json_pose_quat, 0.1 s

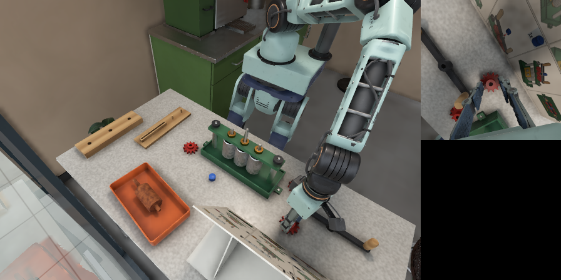R 497 330 37, 1 0 -100, 95 -32 1, 43. Base. Camera 857 280 671, -55 -38 -75, -60 80 2
{"arm": {"position": [0.497, 0.330, 0.037], "rotation": [0.001, 0.814, 0.581, 0.004], "gripper": 0.043}, "base": [0.000, 0.000, 0.000]}

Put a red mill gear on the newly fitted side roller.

{"arm": {"gripper": 0.003}}
